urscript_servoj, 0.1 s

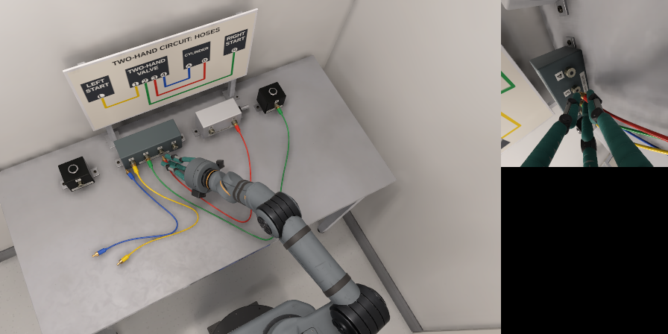R joints 90 -101 82 62 -28 -29 -75, 726 48 55, 75 39 -54, -33 -49 -81, 17. Torso joints 817. Camera 175 185 1326, 30 -27 -91, -46 -88 11
servoj([1.5732, -1.7686, 1.4255, 1.0893, -0.4891, -0.4997, -1.3123])
rq_move(222)
set_torso([0.817])

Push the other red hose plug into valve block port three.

servoj([1.5704, -1.7665, 1.4311, 1.0792, -0.4830, -0.4987, -1.3145])
rq_move(255)
